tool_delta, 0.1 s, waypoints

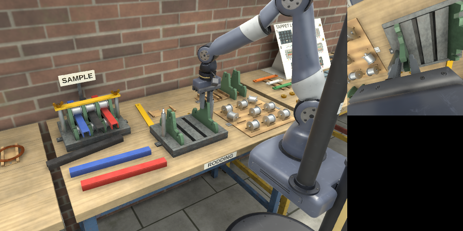R 135 511 990, 0 100 0, -87 0 -50, 24. Base. Camera 633, 0 50 87, 100 0 0

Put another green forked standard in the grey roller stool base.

R500500440500501500500 B500499500
